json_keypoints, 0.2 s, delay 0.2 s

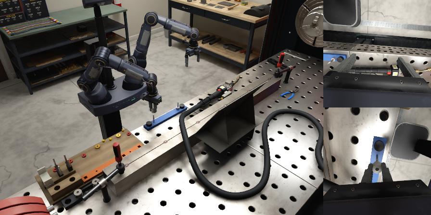R 417 40 976, 0 0 -100, -96 -27 0, 21. L 278 531 1099, 0 0 -100, 0 100 0, 110. Base. Camera 1516 -765 1988, -63 50 -59, 64 77 -2
{"right": {"points": [417.2, 39.6, 1095.6, 437.2, 45.5, 975.7, 397.4, 34.6, 975.6]}, "left": {"points": [277.7, 530.8, 1218.9, 278.1, 595.6, 1098.8, 277.9, 465.6, 1099.0]}, "base": [0.0, 0.0, 0.000]}

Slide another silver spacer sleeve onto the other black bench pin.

{"right": {"points": [416.8, 40.5, 1071.5, 426.7, 43.7, 951.5, 407.2, 38.3, 951.5]}, "left": {"points": [277.9, 530.9, 1218.6, 278.4, 595.5, 1098.4, 278.2, 465.5, 1098.8]}, "base": [0.0, 0.1, 0.000]}
